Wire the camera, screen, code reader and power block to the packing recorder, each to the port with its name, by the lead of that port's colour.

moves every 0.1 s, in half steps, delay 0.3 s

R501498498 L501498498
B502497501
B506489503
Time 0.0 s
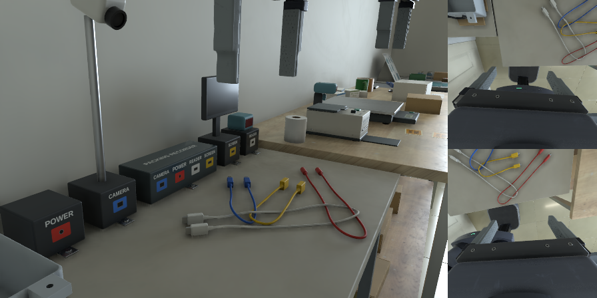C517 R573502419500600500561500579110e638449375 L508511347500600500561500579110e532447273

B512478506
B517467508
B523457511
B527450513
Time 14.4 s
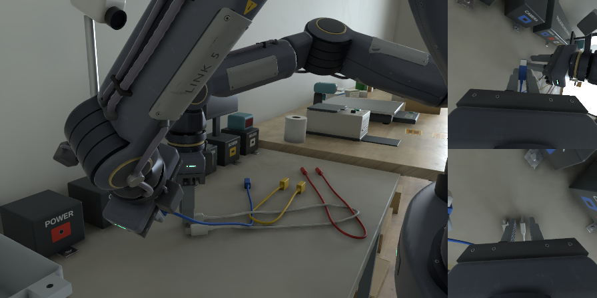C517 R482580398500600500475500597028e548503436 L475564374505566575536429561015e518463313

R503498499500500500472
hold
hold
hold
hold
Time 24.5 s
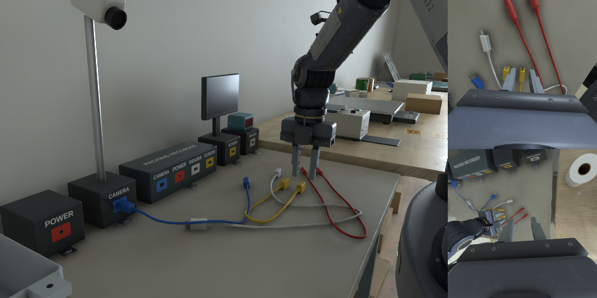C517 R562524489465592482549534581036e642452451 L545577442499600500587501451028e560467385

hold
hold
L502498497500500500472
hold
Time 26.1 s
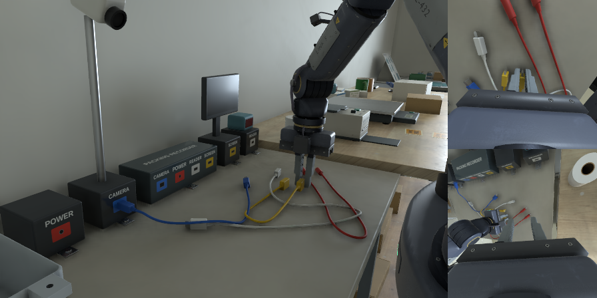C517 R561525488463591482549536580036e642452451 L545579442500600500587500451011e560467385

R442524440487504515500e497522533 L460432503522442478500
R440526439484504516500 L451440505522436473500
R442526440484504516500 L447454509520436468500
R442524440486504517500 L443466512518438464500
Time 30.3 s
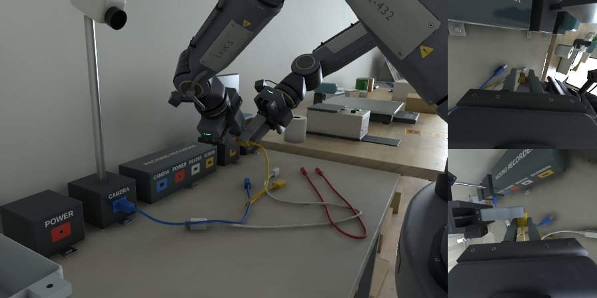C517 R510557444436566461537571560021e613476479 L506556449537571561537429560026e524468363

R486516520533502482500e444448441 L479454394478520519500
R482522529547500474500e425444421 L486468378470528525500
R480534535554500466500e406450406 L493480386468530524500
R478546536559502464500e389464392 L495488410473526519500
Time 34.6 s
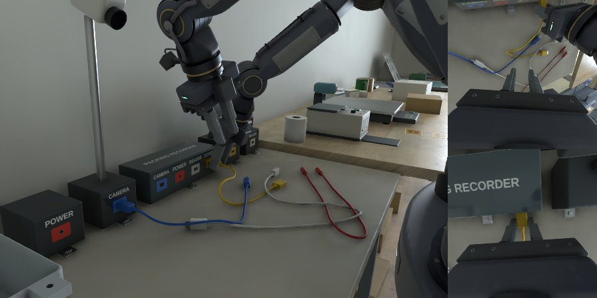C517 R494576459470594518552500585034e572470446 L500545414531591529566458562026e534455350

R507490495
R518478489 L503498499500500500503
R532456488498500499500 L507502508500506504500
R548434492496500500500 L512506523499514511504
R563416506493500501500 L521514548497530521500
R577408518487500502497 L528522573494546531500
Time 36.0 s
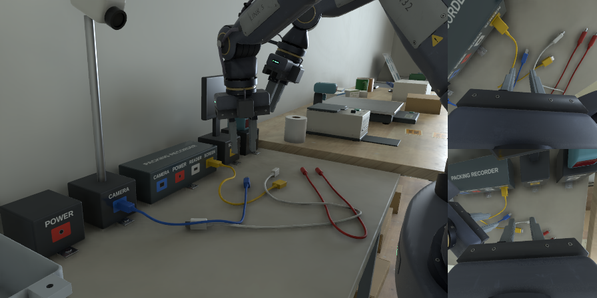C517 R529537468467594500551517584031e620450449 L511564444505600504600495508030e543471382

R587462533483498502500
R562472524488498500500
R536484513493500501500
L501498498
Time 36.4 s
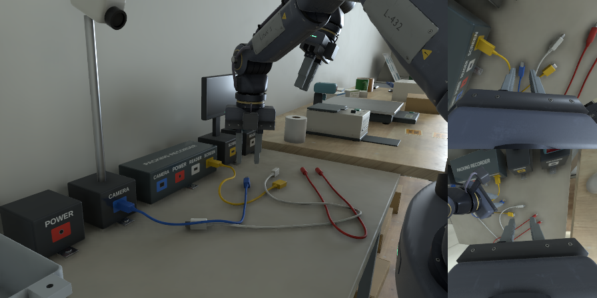C517 R551526477465593487550530581031e634447443 L513569449500600500600500497030e544474386

R504498500498500499500
hold
hold
L500500496503500499503
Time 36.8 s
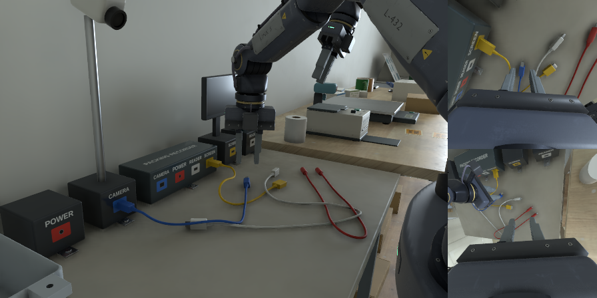C517 R557523480465592482549534580031e636447442 L513569448500600500600500497030e544474386

R500498496 L498512483513502498500
L498526471523504499500
L498538467528504500500e479472463
L499546474526502499500
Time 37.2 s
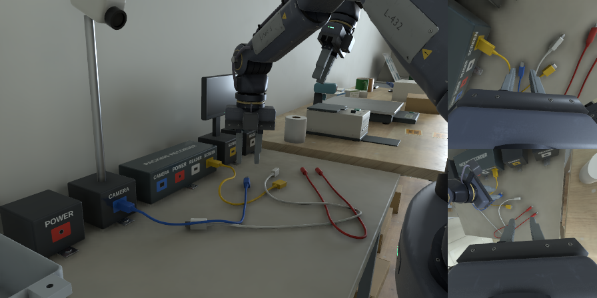C517 R557523480465592482549534580031e635447442 L513569448500600501600500497030e544474386

L498544487516502500500
L501536498507502499500
L502518501
L501506498
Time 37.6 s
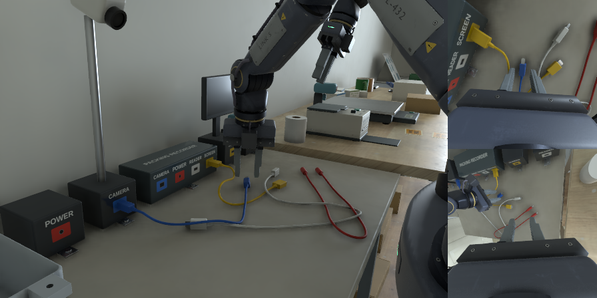C517 R557523480465592482549534580031e635447442 L512576443501598518600500495033e540469379

hold
L501498498500500500467
hold
hold
hold
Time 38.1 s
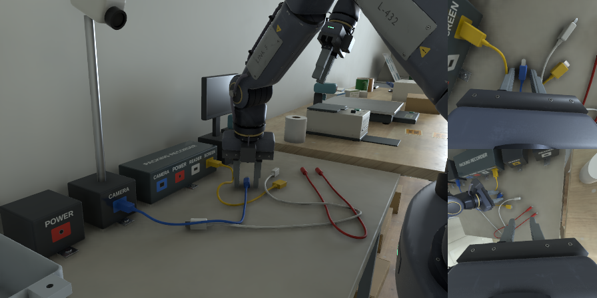C517 R557523480465592482549534580031e635447442 L512581443502598521600500494033e538471379

hold
hold
hold
hold
hold
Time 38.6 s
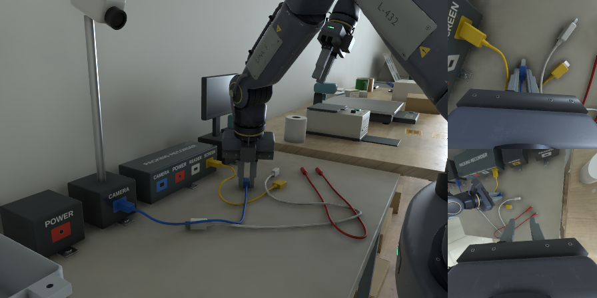C517 R557523480465592482549534580031e635447442 L512582443502598521600500494013e538471379

hold
L501498498500500500520
hold
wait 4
L500492496
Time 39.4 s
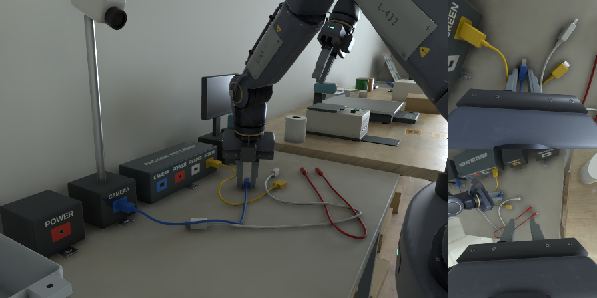C517 R557523480465592482549534580031e635447442 L512581444502598520600500494027e538471379

L500480496
L500464496
L502452497
L501450498
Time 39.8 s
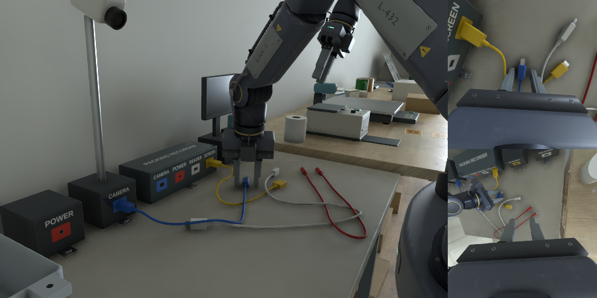C517 R557523480465592482549534580031e635447442 L512581443502598521600500494033e538471379

L500458500
L500472500
hold
hold
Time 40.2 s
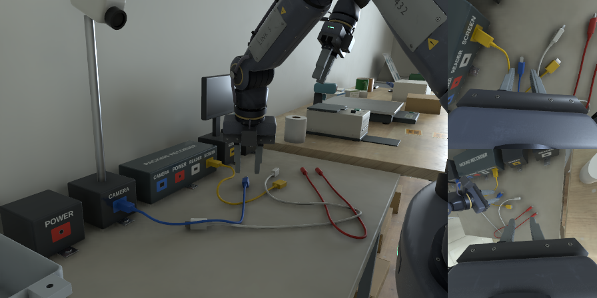C517 R557523480465592482549534580031e635447442 L512571443502598521600500494033e540466375

hold
L498510508487502495495
L495524520473506487492
L498540524468506484500
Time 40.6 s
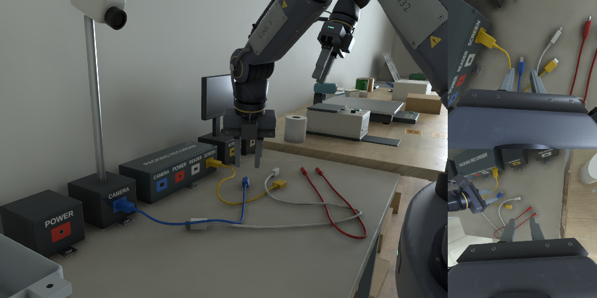C517 R557523480465592482549534580031e635447442 L512569444502598520600500494033e540465375

L501546519473506487500
L504542509483504493500
L504534500
L502518497
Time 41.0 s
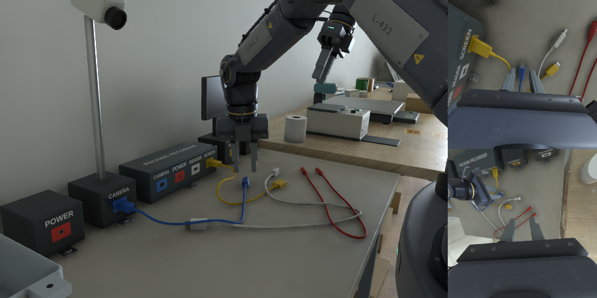C517 R557523480465592482549534580031e635447442 L512575448510599503599490492025e538476384

hold
hold
L501498498500500500475
hold
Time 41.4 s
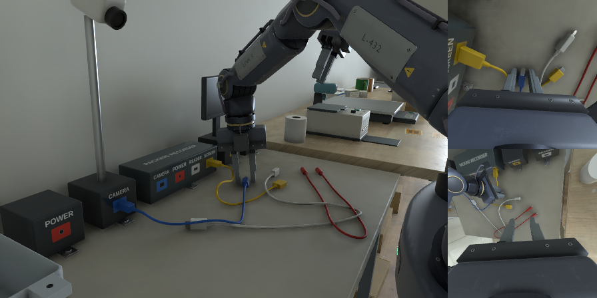C517 R557523480465592482549534580031e636447442 L512581448512599498599488491025e536484389

hold
hold
hold
hold
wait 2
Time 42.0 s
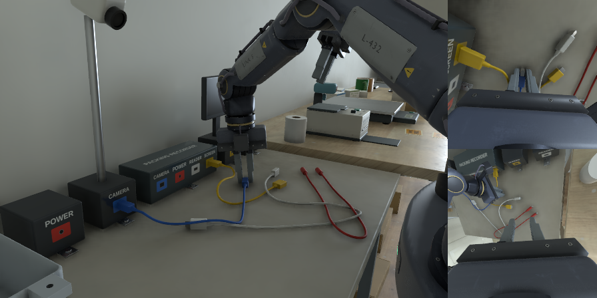C517 R557523480465592482549534580031e635447442 L512581449512599497599488491013e537484389

R492502491498500503500 L502482497
R481506480496502507500 L503462495503498499500
R466512467491502511500 L509436484504494497500
R453514457488504514500 L518418469505490498500
R442518452484504516500 L531402449509482496500e527410432
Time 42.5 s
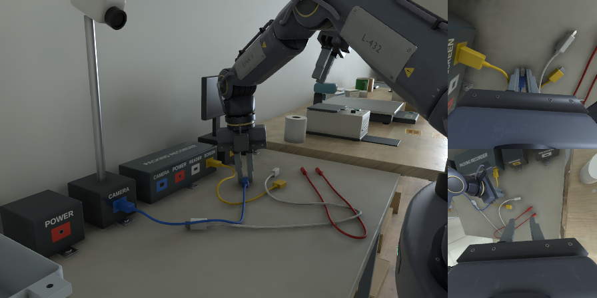C517 R556524479464591481549536580031e635447442 L512579448512599498599488491013e537482388

R442520449485504519500 L538402436511474492500e529406415
R440520448484504521500 L534406439514466487500e521416409
R440520448482504520500 L525412455517458482500
R440522448482504520500 L505430482521446475500
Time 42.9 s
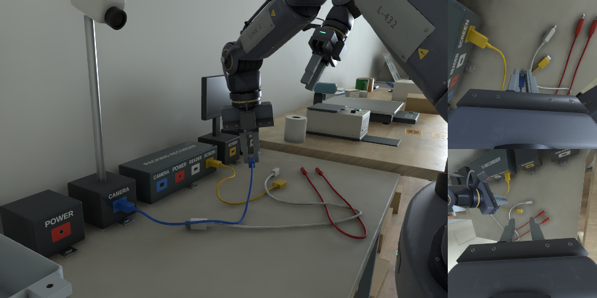C517 R546528471454585474547548574031e632448445 L517562441514599505599486500013e542465374

R440522448483504518500 L486452508524440470500
R438528451487504515500 L469478531523436463500
R438538451489502512500 L458500545525436456500
R438548456493502508500 L452520553522440453500
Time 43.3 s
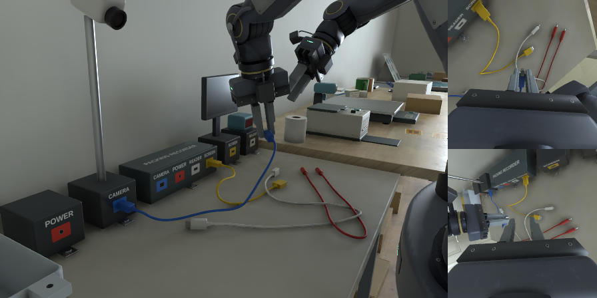C517 R533532460442574465541563566031e627450451 L520546435523594524591470529013e541455359

R443552459 L451528550519446453500
R458542469499500502500 L462524538513460464500
R473530478 L475516525509474475500
R488512489 L490506513507488488500
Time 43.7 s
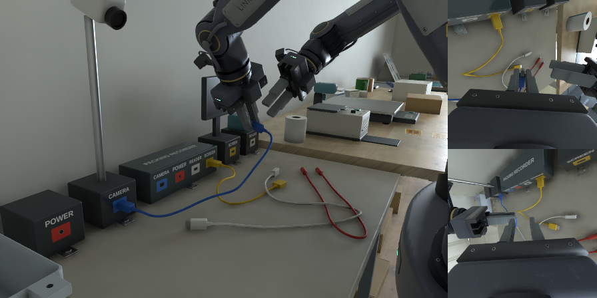C517 R521540452437567461537570561031e620454457 L513546443533582548562443554013e532459359

hold
R501498498
hold
R501500498
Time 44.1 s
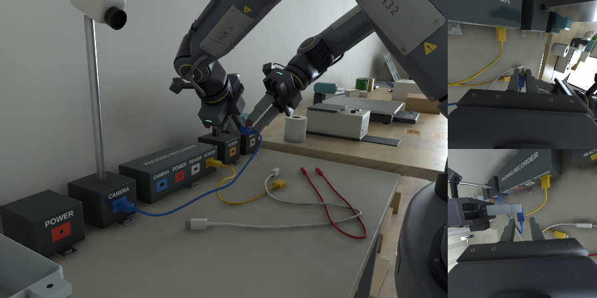C517 R514547448437567461537570561031e612458461 L507550449537570561537429560013e524466360

R492506493
R485514487
R479520484
R480518486
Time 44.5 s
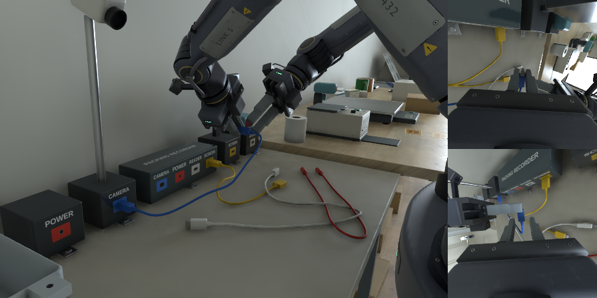C517 R514547448437567461537570561031e612458462 L507550449537570561537429560013e524466360

R489510491
hold
R502500497
R501500498499500502469
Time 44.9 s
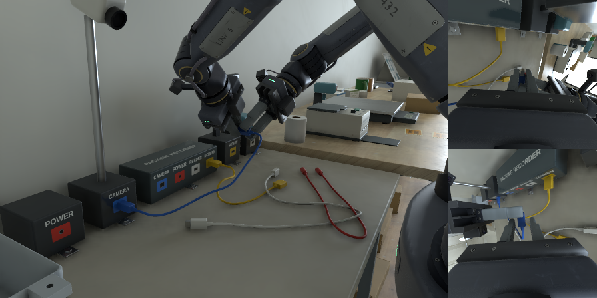C517 R510551445437567461537570561031e608461463 L507550449537570561537429560013e524466360

hold
hold
hold
hold
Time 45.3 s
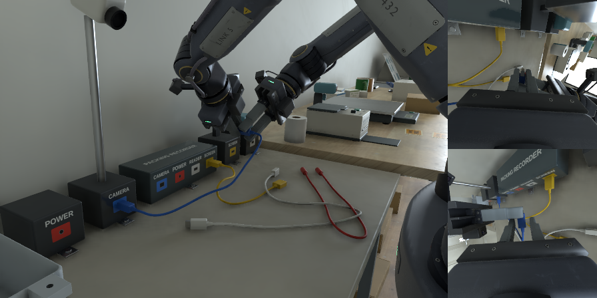C517 R510551445436566461536571560031e607462464 L507550449537570561537429560013e524466360

hold
hold
hold
hold
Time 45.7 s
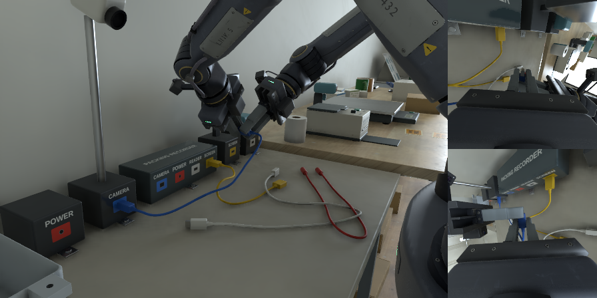C517 R510551445436566460536571560015e608462464 L507550449537570561537429560013e524466360

hold
L499496497500500500515
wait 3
L502498497
hold
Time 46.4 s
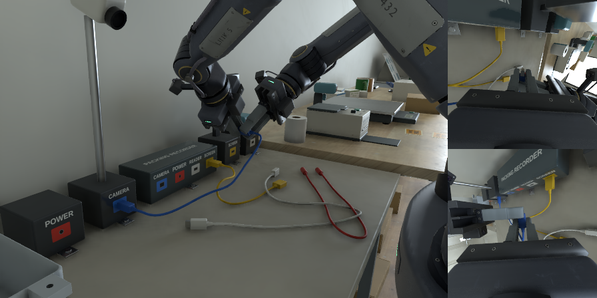C517 R510551445436566461536571560015e608462464 L507550449537570561537429560022e524466360

L499494493
L493482484
L482470462495496502500
R501498498 L471464438486492501500
R498500503 L462470412473486503500
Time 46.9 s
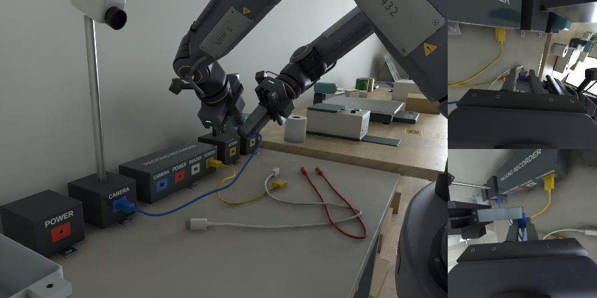C517 R510551445436566461536571560015e607462464 L506549449537570561537429560028e524466359

R493506512 L457488393459478504500e542466487
R490514522 L455510385448470507497
R487518532 L457532384444466510500
R484520537 L461554391447464514500
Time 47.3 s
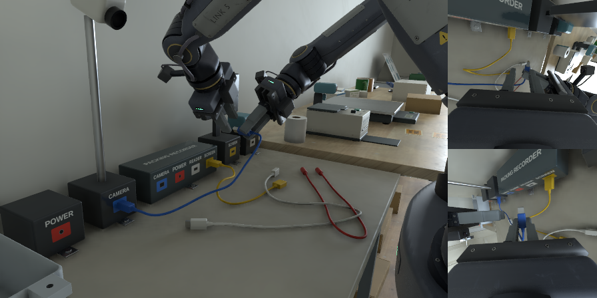C517 R509551446436566461536571560015e607463465 L500543435531579553533438571028e530459353

R482520536 L462570396453466515500
R486518529 L465578407457470515500
R490512522 L469582412461470517500
R496506511 L476566429469476515500
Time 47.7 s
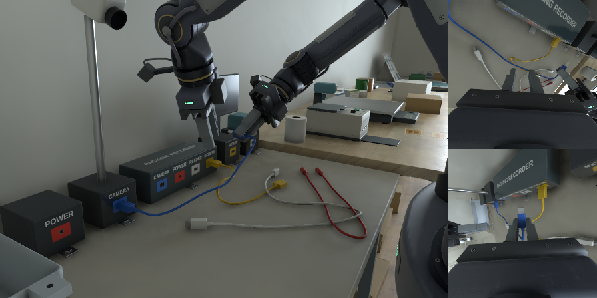C517 R506556452436566460536571560015e603467468 L491551412515595526516471594025e537456356

L484548447480482512500
R501498498 L489526471489490508500
L496510486
R501498498
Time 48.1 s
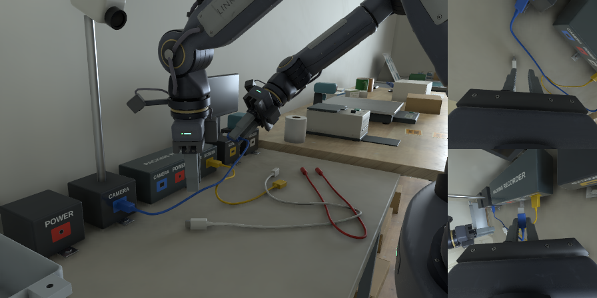C517 R504558456436566461536571560015e602469470 L485565397504600505500495600025e538459363

hold
hold
L503516499
L503532499499502502500
L505548498
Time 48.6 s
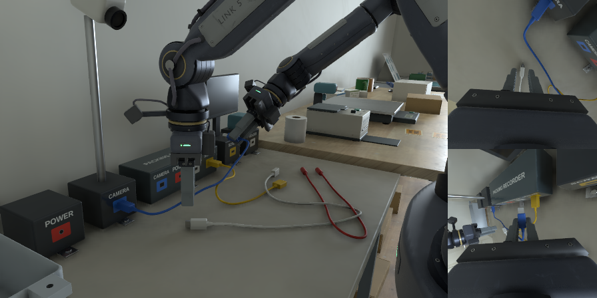C517 R504558457436566461536571560015e601469470 L483569393500600500495500600025e538460366

L504550500500502500500
L503542499
L499530497
L501514498
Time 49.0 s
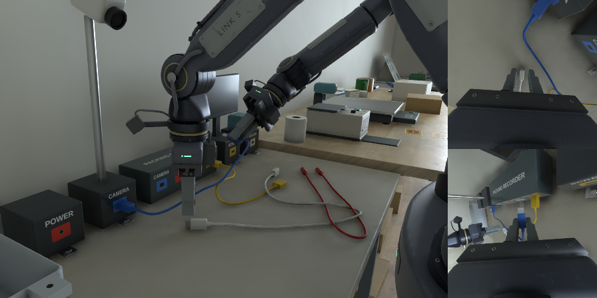C517 R504558457436566461536571560015e601469470 L484576394500600500496500600025e535464369

hold
hold
L501498498500500500475
hold
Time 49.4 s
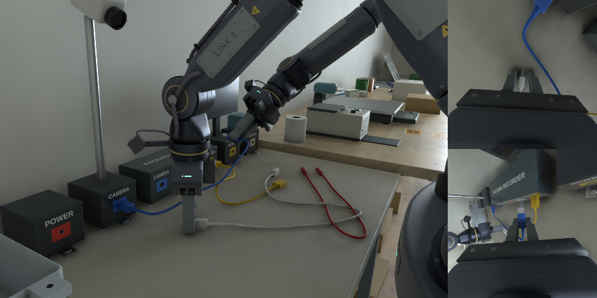C517 R504558457436566461536571560015e602469470 L484582393500600500497500600025e533466370

hold
hold
hold
hold
hold
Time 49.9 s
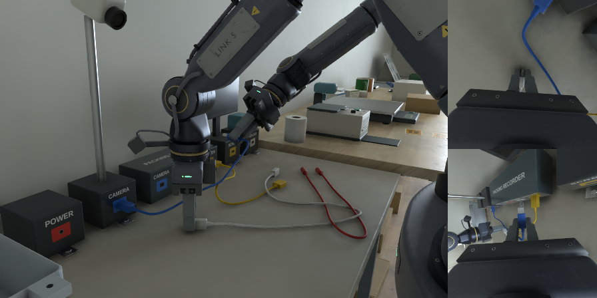C517 R504558457436566461536571560015e602469470 L484582394500600500497500600010e533466370

hold
L505484498e512494502
L513468498502500501500
L525450491510504499500
R500498496503500499500 L537442479519510495500
R495500484506502497500 L551442467537520491500
R489502466513502493500 L560450454553528488500
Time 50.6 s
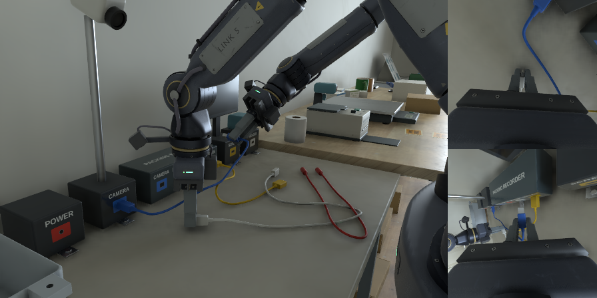C517 R504558457436566461536571560015e602469470 L485578394500600501497499600010e537462367

R479506440520500488500 L564458447560530490500
R470510419528500483500 L558464450559528494500
R464514404534500480500e421460387 L545472461548522497500
R464514402535502478500e419466367 L530482475532516500500
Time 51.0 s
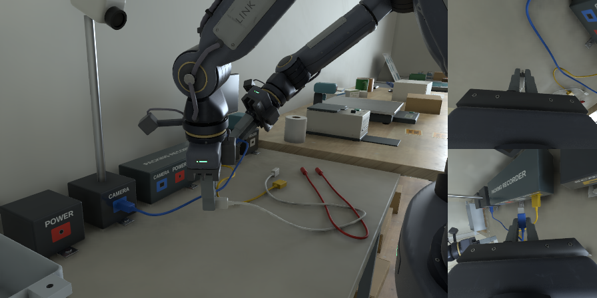C517 R502559452438570465539566564015e597466464 L496567386508595529511470595010e535451336

R457520405538502478500e412480347 L519490487518508501500
R454528410541502477500e409500327
R446544424542500475500e407532322
R442552440541500477500
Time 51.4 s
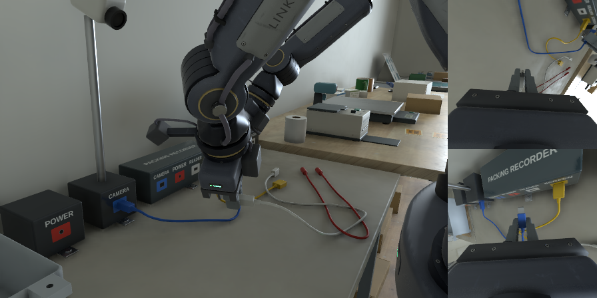C517 R496562436448583481546547576015e585460446 L504562380515583553522445580010e534451321

R443552459535500478500
R451540477525500484500
R467524493514500492500
R481512501506500497500
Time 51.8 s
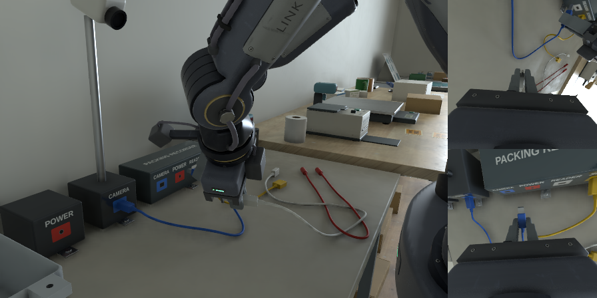C517 R483572419465593510552511585015e563469405 L505562379515582555523443578010e535451320

R492502502
hold
hold
hold
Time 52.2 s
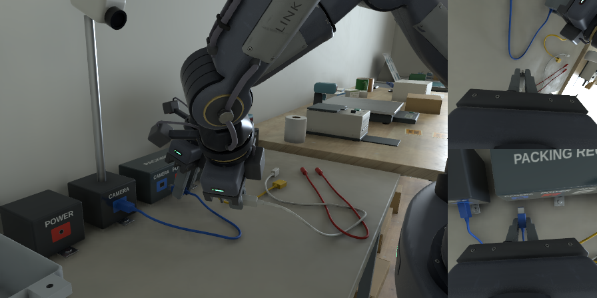C517 R476577417471594519552499585015e558476400 L505562379515582555523443579010e535451320

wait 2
R503498502 L503500502
R503498504
hold
R503498502
hold
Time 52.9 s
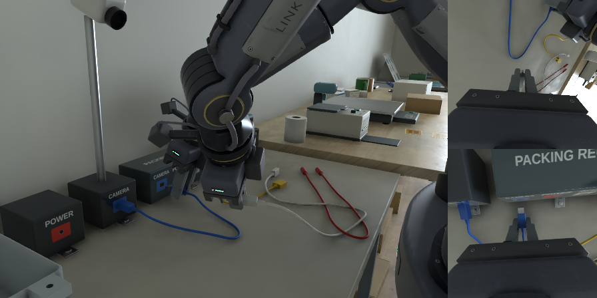C517 R476577418471594519552499585015e558476400 L505562379515582555523443579010e534451320

R502498501
R495496504
R489496508
R485496510 L503498502
R484498512
